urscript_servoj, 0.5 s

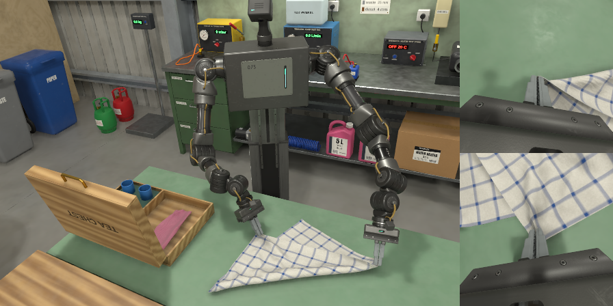R joints 20 10 -26 85 -48 -56 37, 549 -79 24, 39 34 -85, 65 -76 -1, 2. L joints 53 24 -52 36 -36 -13 51, 755 324 54, 59 -20 -79, -32 -95 0, 2. Torso joints 883. Base. Camera 1679 -69 1102, -85 -7 -52, -2 100 -9
servoj([0.3530, 0.1754, -0.4601, 1.4767, -0.8432, -0.9842, 0.6508]) # right
rq_move(249) # right
servoj([0.9246, 0.4233, -0.9108, 0.6309, -0.6208, -0.2309, 0.8904]) # left
rq_move(250) # left
set_torso([0.883])
set_base([0.000, 0.000, 0.0000])

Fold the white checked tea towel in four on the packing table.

servoj([0.2904, 0.1638, -0.2327, 1.8432, -1.2308, -1.0322, 0.9250]) # right
rq_move(255) # right
servoj([0.8819, 0.6561, -0.8307, 1.1683, -0.7951, -0.3264, 1.0870]) # left
rq_move(254) # left
set_base([0.000, 0.000, 0.0002])
